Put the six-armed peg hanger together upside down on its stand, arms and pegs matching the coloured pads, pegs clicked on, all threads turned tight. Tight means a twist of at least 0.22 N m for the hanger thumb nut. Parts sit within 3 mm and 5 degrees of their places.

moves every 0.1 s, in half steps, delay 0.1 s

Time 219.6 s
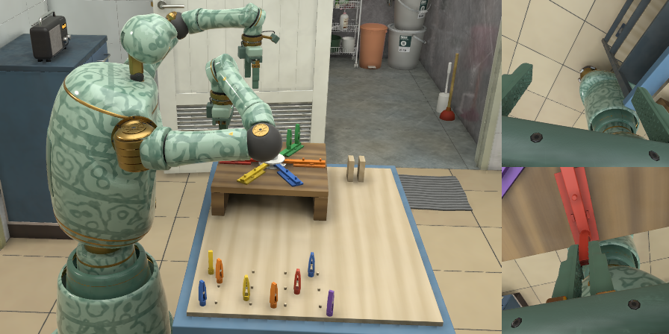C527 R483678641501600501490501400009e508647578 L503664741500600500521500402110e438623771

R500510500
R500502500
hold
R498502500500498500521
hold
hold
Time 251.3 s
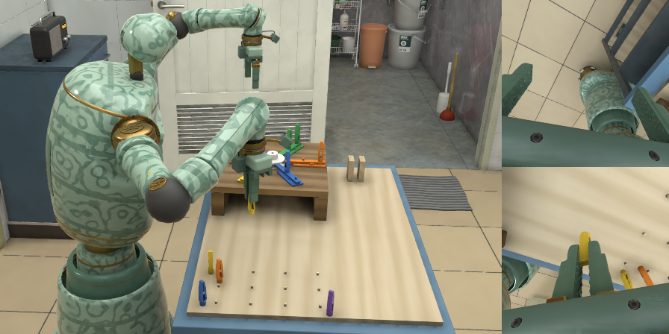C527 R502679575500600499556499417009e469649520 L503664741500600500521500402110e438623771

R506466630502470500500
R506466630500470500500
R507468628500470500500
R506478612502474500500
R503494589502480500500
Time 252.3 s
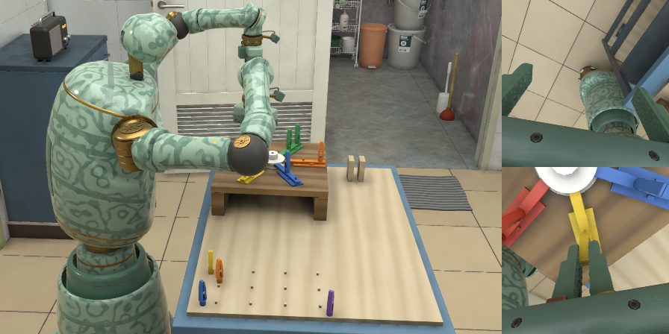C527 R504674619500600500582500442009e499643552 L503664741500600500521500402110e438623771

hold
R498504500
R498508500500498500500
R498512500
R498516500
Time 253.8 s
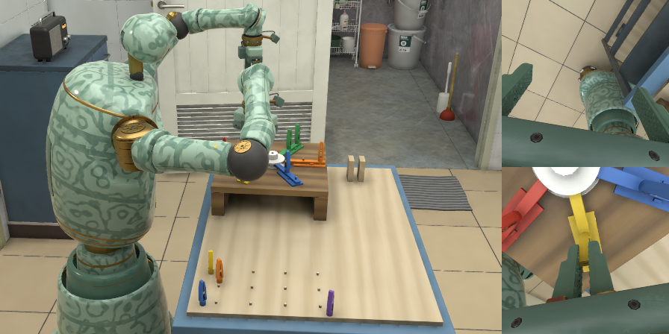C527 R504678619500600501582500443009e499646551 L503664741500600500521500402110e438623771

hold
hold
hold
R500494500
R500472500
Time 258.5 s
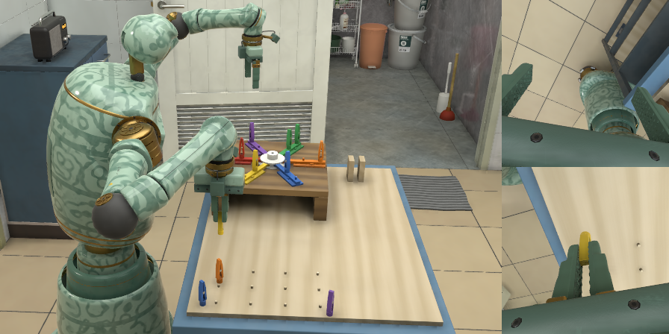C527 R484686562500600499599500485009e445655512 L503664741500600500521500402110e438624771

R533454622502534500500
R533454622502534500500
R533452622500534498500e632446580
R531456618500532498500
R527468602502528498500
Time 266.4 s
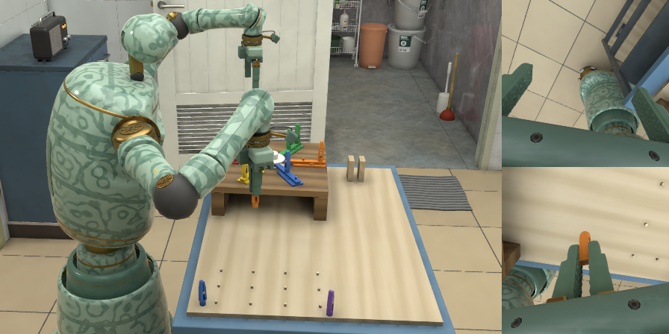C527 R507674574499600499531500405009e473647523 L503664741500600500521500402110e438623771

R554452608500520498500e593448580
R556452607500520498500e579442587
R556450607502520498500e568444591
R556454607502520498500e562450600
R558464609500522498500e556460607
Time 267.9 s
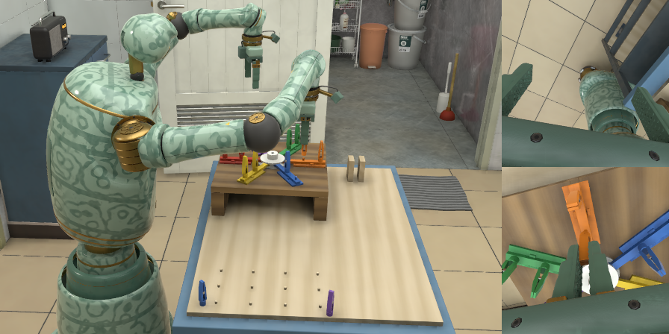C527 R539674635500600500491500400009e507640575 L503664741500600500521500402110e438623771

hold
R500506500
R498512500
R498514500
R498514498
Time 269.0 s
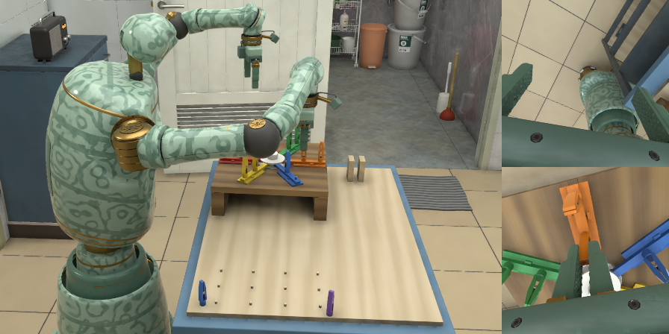C527 R539678635501600500491500400009e507643574 L503664741500600500521500402110e438623771

R500510498
R500502498
R500500498
R500500500500500500521
hold
hold
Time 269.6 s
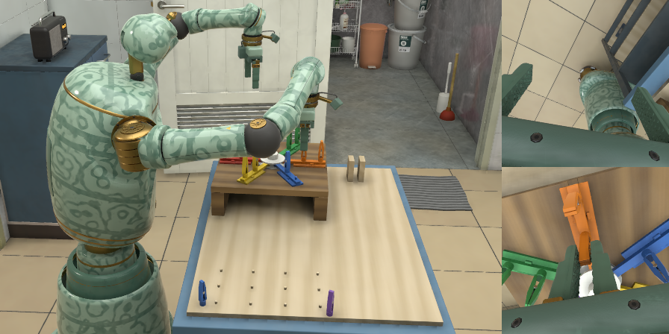C527 R539678635500600500491500400030e507643574 L503664741500600500521500402110e438623771

hold
R498494500
R498472498
R497446495500498500500
R488436481500496500500
R480442463500494500500
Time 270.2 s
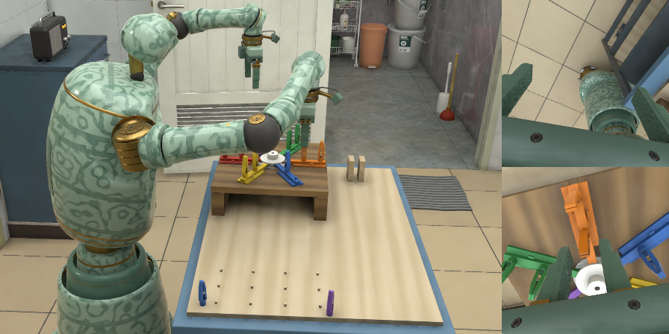C527 R539671635500600500492500400030e506636573 L503664741500600500521500402110e438623771

R464464433500488500500
R451488405500482500500
R444508389500480500500e461518391
R441520385500480500500e451528389
R439526384500478502500
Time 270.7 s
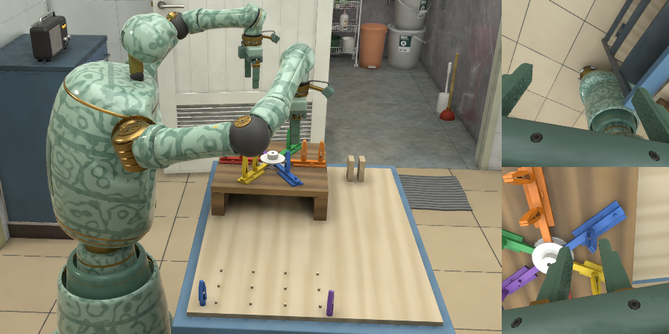C527 R527666612501600500506500400030e496637549 L503664741500600500521500402110e438624771

R439526384500478502500
R439526384498478502500
R438526384498478502494
R439526384500480502500
R439526384500480502500
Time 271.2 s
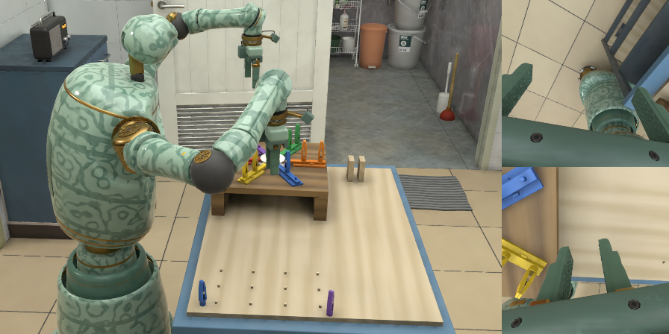C527 R511673582501600500526500403024e472645523 L503664741500600500521500402110e438624771

R440526382500478502500
R440526382498478502500
R439528384498478500500
R439528386500478500500e372534476 Le500500500
R439528384500480500500e363508488
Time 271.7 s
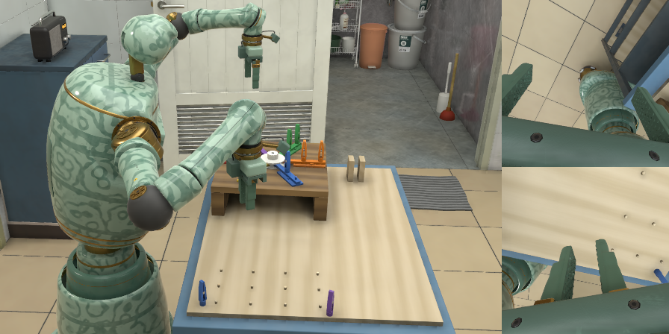C527 R496680551501600501545500411024e440657511 L503664741500600500521500402110e438624771

R440526382498480502500e367484499
R440526382498478500500e379476512
R442526383498478500500e396484518
R448528392498482500500e420494519
R453532408498484500500e441500518
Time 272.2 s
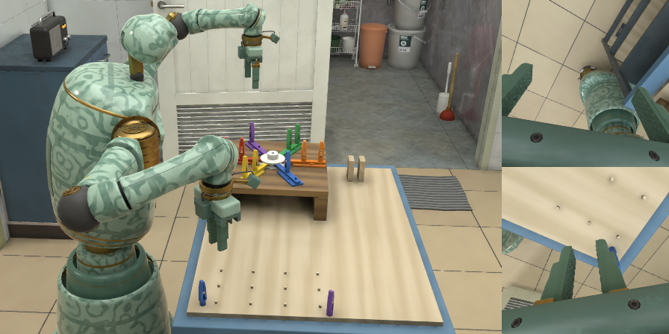C527 R480687520500600501561501421024e409654513 L503664741500600500521500402110e438624771

R468536440496490499500
R485536468496494499500
R495524487498498502500
hold
hold
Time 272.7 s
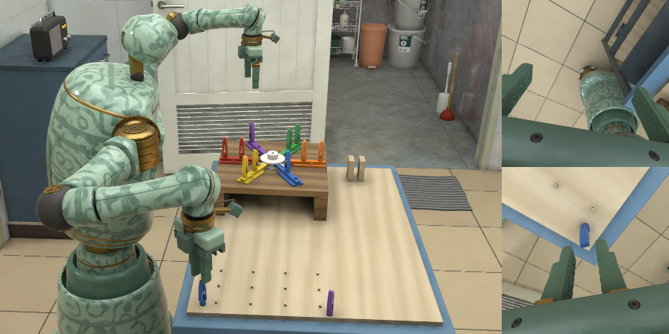C527 R474695509500600500566500425024e404656515 L503664741500600500521500402110e438624771

hold
R500522502500498500500
R502542502500496500500
R500540500
R500528500
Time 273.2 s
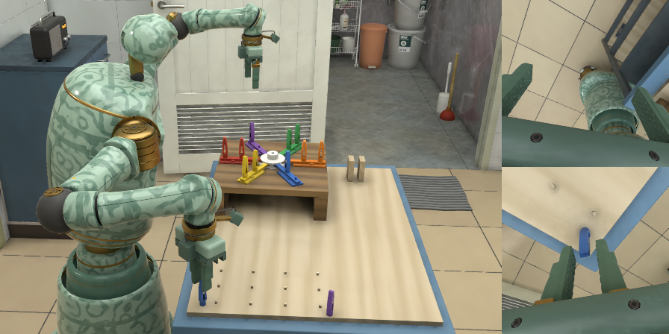C527 R474702509500600500568500426024e403658515 L503664741500600500521500402110e438624771

hold
hold
R498500500
R498500500500500500476
hold
hold
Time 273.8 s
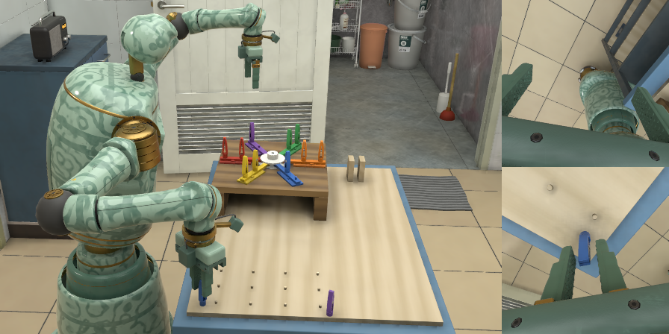C527 R474704509500600500568500426010e403658515 L503664741500600500521500402110e438624771

hold
hold
hold
R501476504500498498500e504498499
R508454512500496498500e509490496
R520448537500486500500e529484490
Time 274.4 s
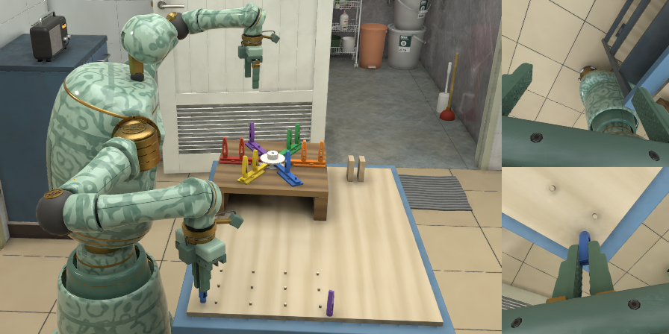C527 R475699510501600500569499427009e404658515 L503664741500600500521500402110e438624771

R535454565500476502500
R550462587500468500500
R558466601500464500500
R561468606502462500500
R561470606502460500500e611498490
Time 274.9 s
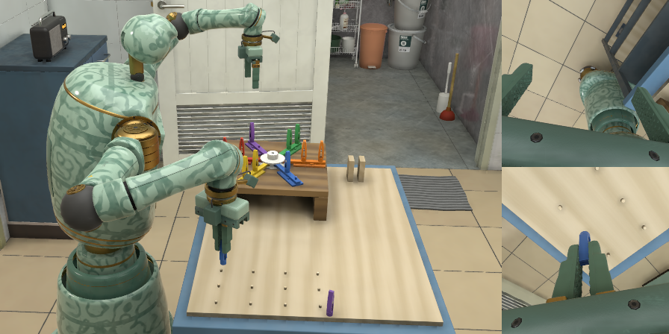C527 R488688533500600499587500450009e423653511 L503664741500600500521500402110e438624771

R563470606502460500500
R563468606500460498500
R560470607500460500500
R560470607502460500500
R563468606502460498500
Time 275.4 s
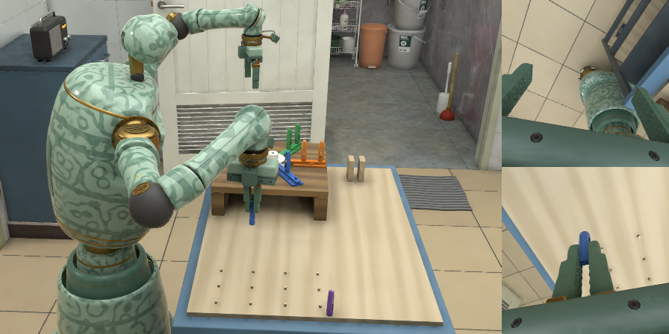C527 R505681562499600499599501486009e458653515 L503664741500600500521500402110e438624771

R563468606500460498500e620482559
R560468607500462500500e608462569
R563468606500462498500e594458574
R561470604500460498500 Le498494498
R560472601500462498500
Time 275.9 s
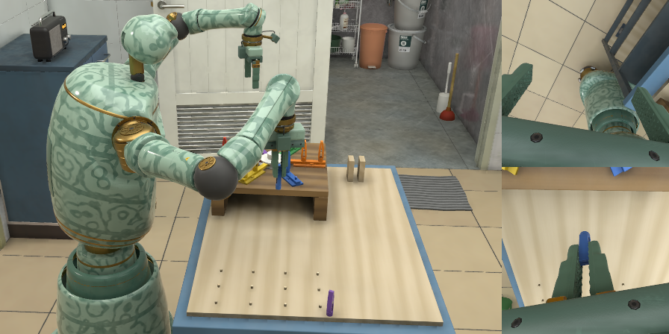C527 R522672591499600499597501523009e487644535 L503664741500600500521500402110e438623771

R550482587502468498500
R540498568502474498500
R526516541502484498500
R513528517
R503520505500498498500
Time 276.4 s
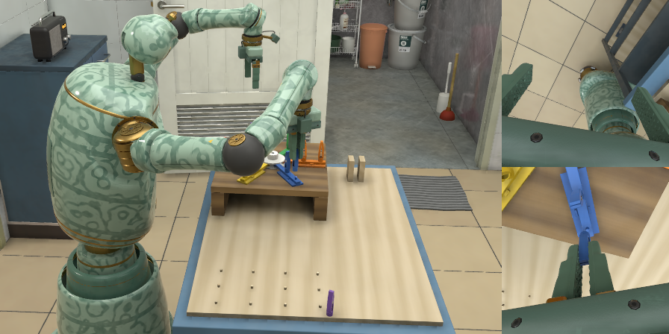C527 R531673607500600500591500541009e497642548 L503664741500600500521500402110e438623771

R500508500
R500500500500500500500
hold
R498500498
R498504498
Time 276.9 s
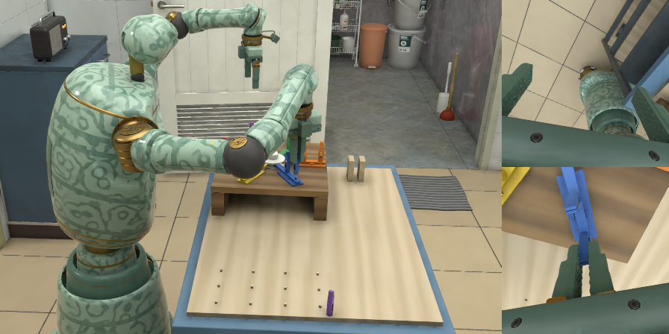C527 R532674607500600500591500542009e497643548 L503664741500600500521500402110e438623771

R500508500498500502500
R500512500
R500514500
R498522500
R498530500
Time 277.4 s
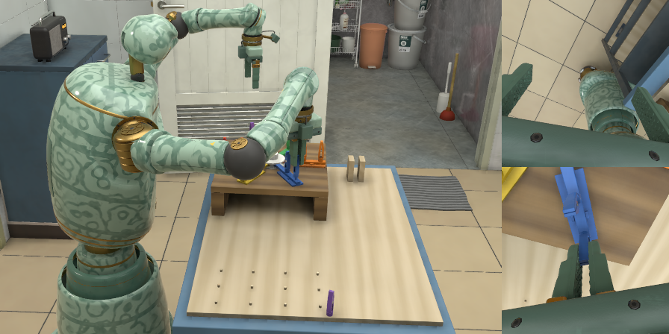C527 R532677607500600499591500542009e497644548 L503664741500600500521500402110e438623771

R500532500
hold
R500530500
hold
hold
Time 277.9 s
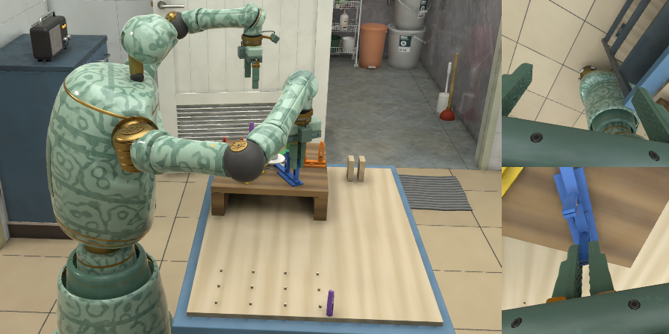C527 R532678606500600499591500542009e497645548 L503664741500600500521500402110e438623771

R500510502
R500502502
hold
R498502502502500500521
hold
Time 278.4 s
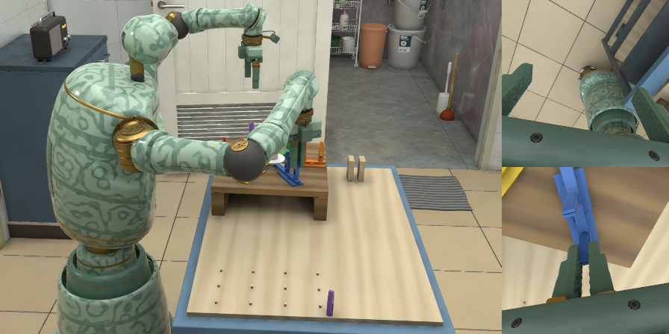C527 R532678607500600499591501542014e497645548 L503664741500600500521500402110e438623771

hold
R500500500
R498494500
R498474500
R499454496
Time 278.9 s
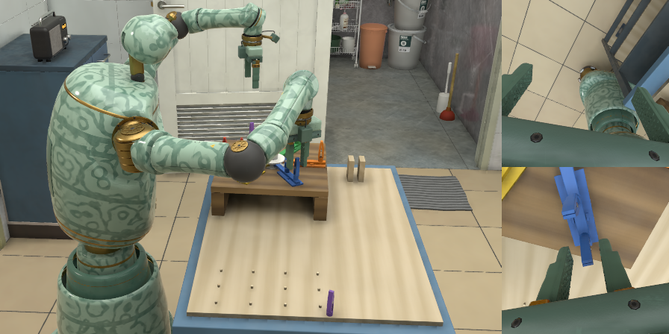C527 R532677607499600499591501542030e497644548 L503664741500600500521500402110e438623771

R500450482500504500500
R502462462500510500500
R507484430500518500500
R509506402500524500500
R509518383500528500500
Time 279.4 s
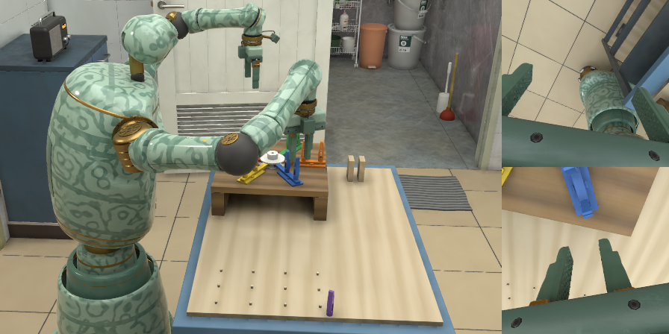C527 R533670592499600500595501530030e491640540 L503664741500600500521500402110e438623771

R510520379500530498500
R513522378498530498500
R513524378498530500494
R513524378500530500500
R513522378500530500500
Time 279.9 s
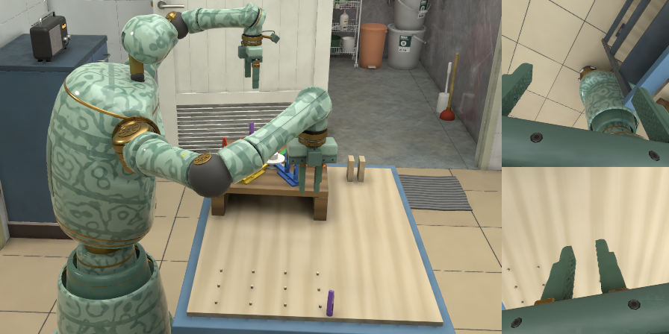C527 R536676560500600500600500503024e477645526 L503664741500600500521500402110e438623771

R511522377498530500500
R512522380498530500500
R513522378498530500500
R513522378498530498500
R513522378498530498500
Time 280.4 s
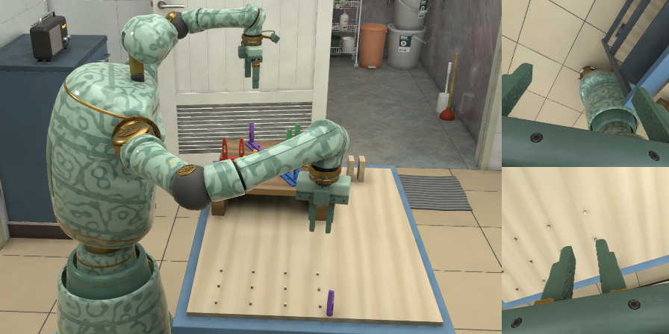C527 R540682526500600500597500475024e471648521 L503664741500600500521500402110e438623771

R512524380498530500500
R511534394498526500500
R510542416498522500500
R507544448498514498500
R505538479
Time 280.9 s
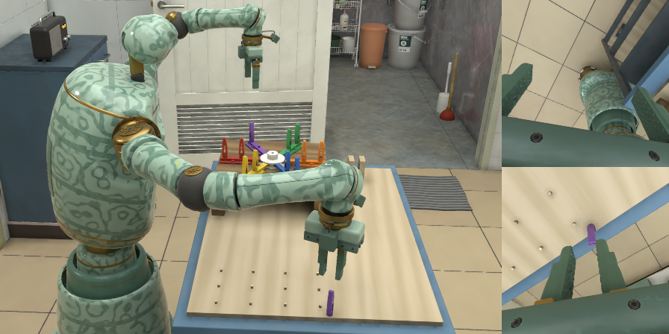C527 R542692502500600501589501454024e474650523 L503664741500600500521500402110e438623771

R501522494498502500500
hold
hold
hold
hold
R500522500500502498500
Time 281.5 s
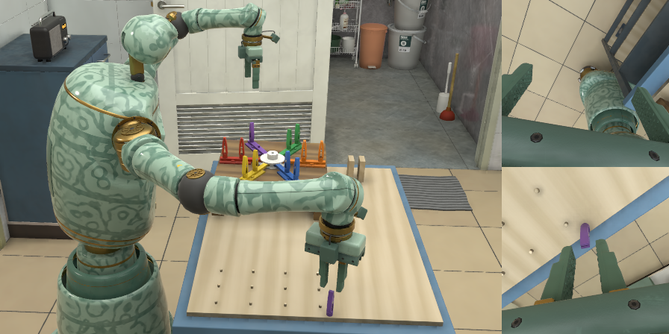C527 R542695501500600500588500453024e474651523 L503664741500600500521500402110e438623771

R498544500500506498500
R498542500500506500500
R498528500
R498512502
hold
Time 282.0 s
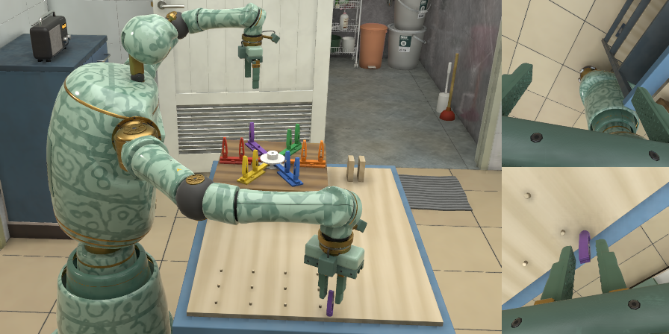C527 R542704501500600500587500451024e473654522 L503664741500600500521500402110e438623771

R500498500
R500500500500500500476
hold
hold
hold
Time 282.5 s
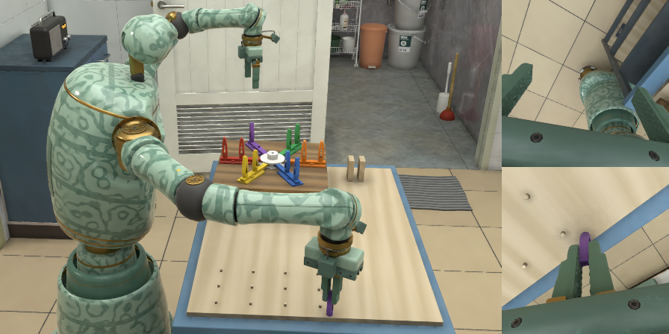C527 R542704501500600500587500451009e473654522 L503664741500600500521500402110e438623771

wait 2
R497472503
R495442511500498500500
R489428539500492500500
R485430570500486500500
R478444600500482502500
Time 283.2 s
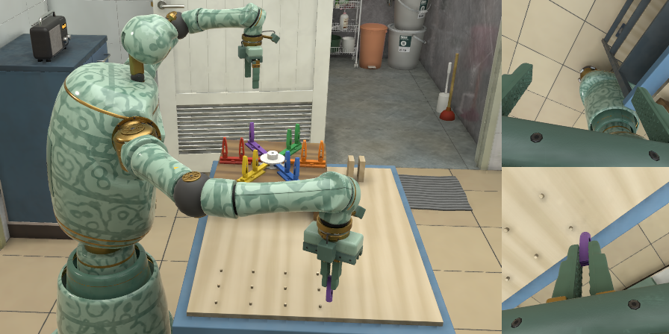C527 R541692507501600500589499454009e470650521 L503664741500600500521500402110e438623771

R472460619502480502500
R470470628502478502500
R469474630502478500500
R469476632502478500500
R469476632502478502500
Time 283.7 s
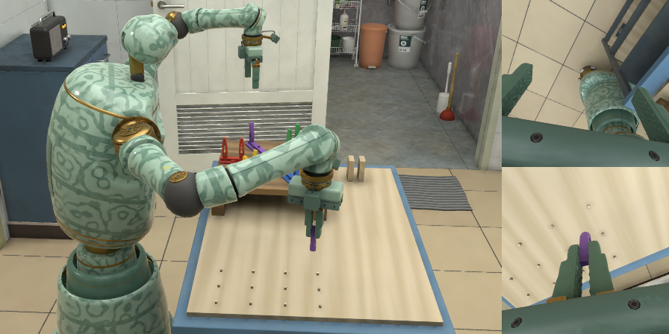C527 R534682539501600499596499472009e468649520 L503664741500600500521500402110e438623771

R469476630502476502500
R471474631502476502500
R469474630502478502500
R469474632502478500500
R469476632502478500500
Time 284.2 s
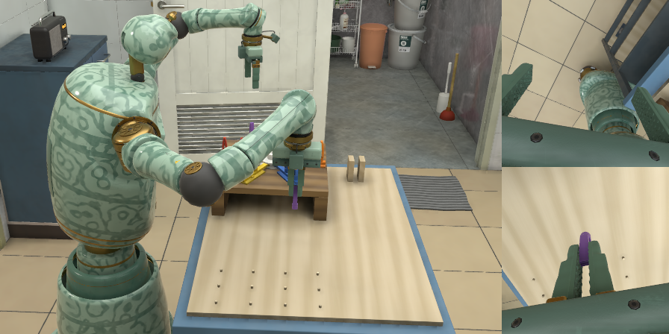C527 R526676573500600499600500492009e480645528 L503664741500600500521500402110e438623770

R471476631502476500500
R471476631502476502500
R469476630502478502500e569490587
R469476632502478500500e561480593
R469476632502476500500e552470599
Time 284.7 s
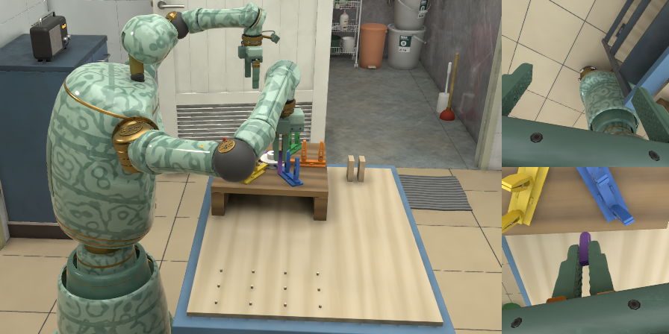C527 R518669608500600499599500513009e497640549 L503664741500600500521500402110e438623771

R469476632502476500500
R471478631502478500500
R471484631502478500500
R470494627502478500500
R475518605502482500500e516514594
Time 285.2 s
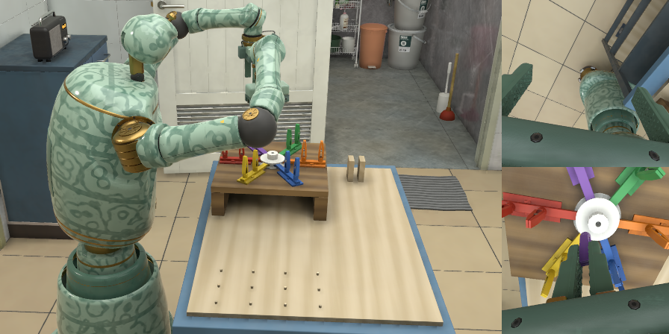C527 R511664643500600499594500534009e506633579 L503664741500600500521500402110e438623770

R481540576502486500500
R490550545
R496548520
R499530506
hold
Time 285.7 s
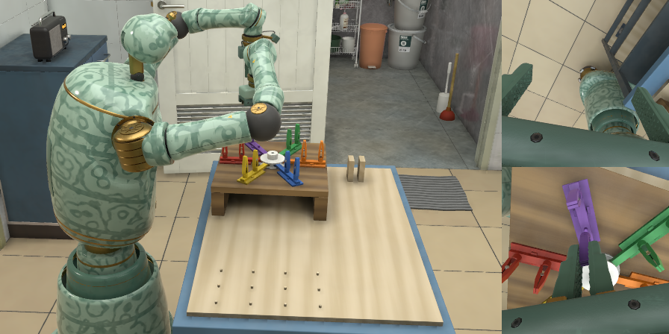C527 R508674657500600500591500541009e508640589 L503664741500600500521500402110e438623771

hold
R498498500500498500500
hold
hold
R498502500
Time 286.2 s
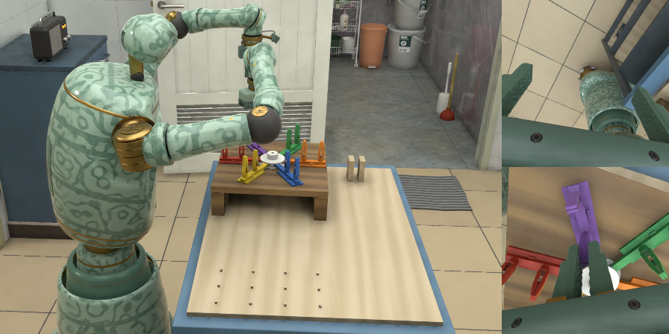C527 R508675657500600500591500542009e508640589 L503664741500600500521500402110e438623771

R500508500502498500500
R500512500
R500514500
R498522500
R498532500
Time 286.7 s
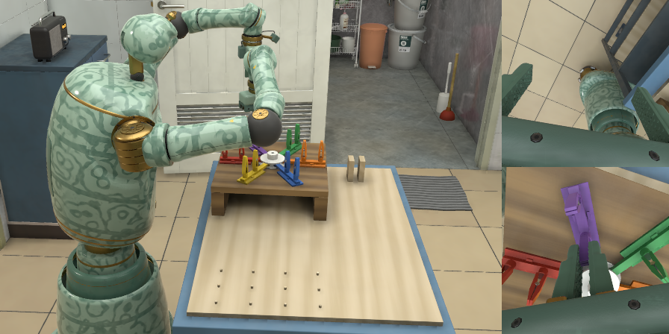C527 R508676657500600501590499543009e508642588 L503664741500600500521500402110e438623771

R500534500
hold
hold
R500512500
R500504500
R500502500
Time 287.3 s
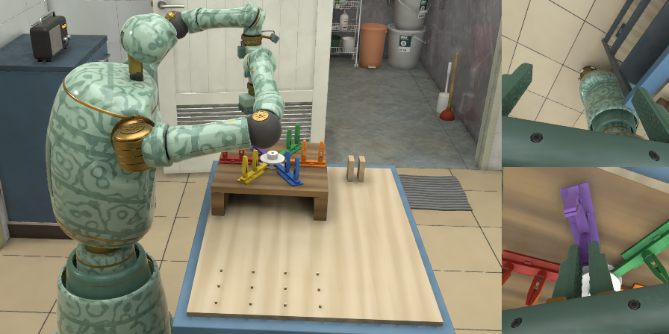C527 R508678657500600501590500543009e509643588 L503664741500600500521500402110e438623771

R498502500498500498521
hold
hold
hold
R500494500
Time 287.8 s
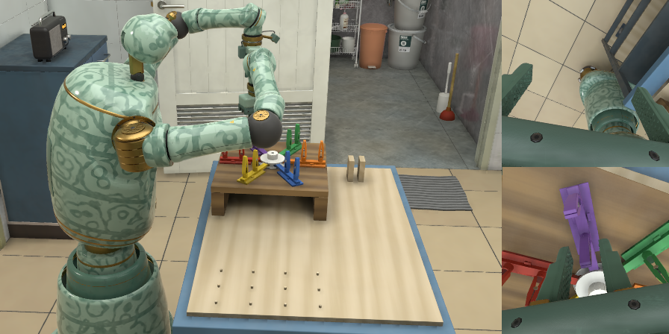C527 R508678657500600500590500543030e509643588 L503664741500600500521500402110e438623771

R500474500
R496454501e495472505
R480442508e493468513
R461442518
R433452534
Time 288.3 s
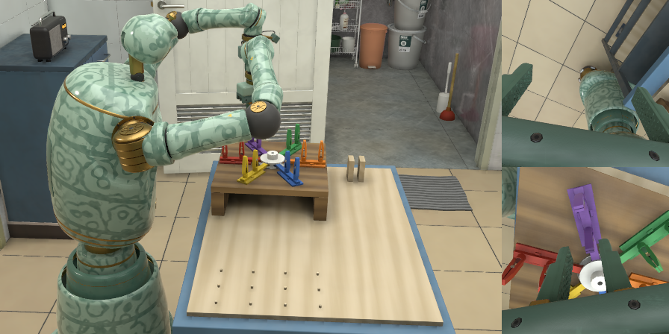C527 R504667659500600500590500543030e507636592 L503664741500600500521500402110e438623771

R412462546
R405470549
R412476546
R431482534500500502500
R454488521
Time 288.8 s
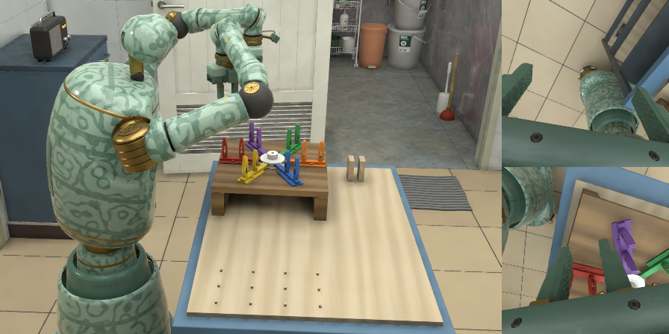C527 R482659671500600500590500543030e503630608 L503664741500600500521500402110e438623770

R479494510e495504521
R493498503
hold
hold
hold
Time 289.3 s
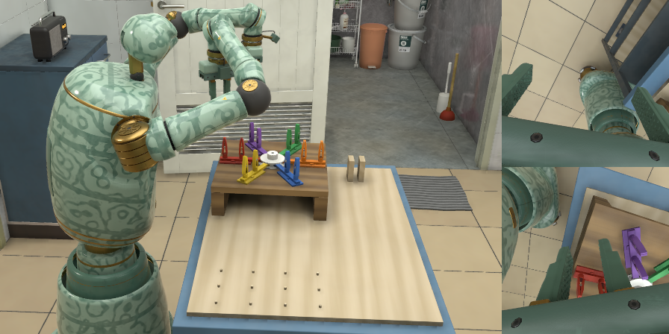C527 R479659672500600500590500543030e502630610 L503664741500600500521500402110e438623771

hold
hold
hold
hold
hold
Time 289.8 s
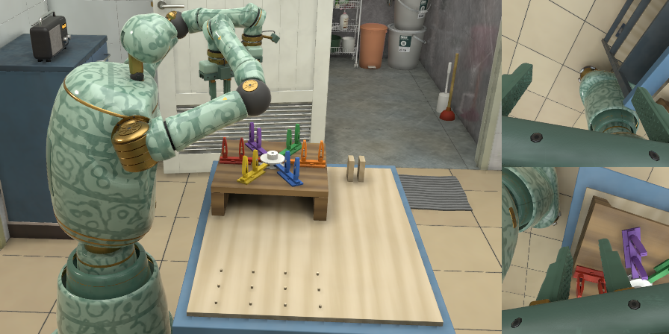C527 R479659672500600500590500543030e502631610 L503664741500600500521500402110e438623771

hold
hold
hold
hold
hold
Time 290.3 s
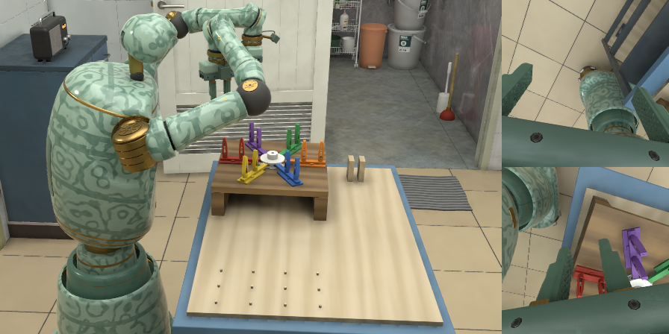C527 R479659672500600500590500543030e502631610 L503664741500600500521500402110e438623771

done
